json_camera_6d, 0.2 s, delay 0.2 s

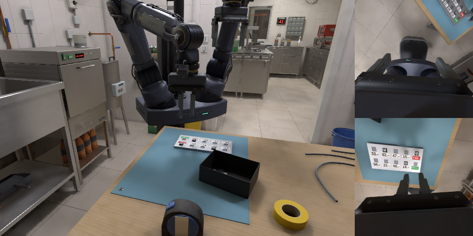R 29 -19 679, 0 93 37, -100 -3 7, 22. L 190 -278 794, 0 93 37, -92 14 -37, 110. Camera 334, 0 -93 -36
{"right": {"position": [0.029, -0.019, 0.679], "rotation": [-0.080, 0.371, -0.925, -0.997, -0.034, 0.073], "gripper": 0.022}, "left": {"position": [0.190, -0.278, 0.794], "rotation": [0.393, 0.337, -0.855, -0.920, 0.143, -0.366], "gripper": 0.110}}

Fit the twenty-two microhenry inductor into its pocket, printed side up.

{"right": {"position": [0.054, 0.044, 0.693], "rotation": [-0.232, 0.355, -0.905, -0.973, -0.082, 0.217], "gripper": 0.022}, "left": {"position": [0.190, -0.278, 0.794], "rotation": [0.393, 0.337, -0.856, -0.920, 0.143, -0.366], "gripper": 0.110}}
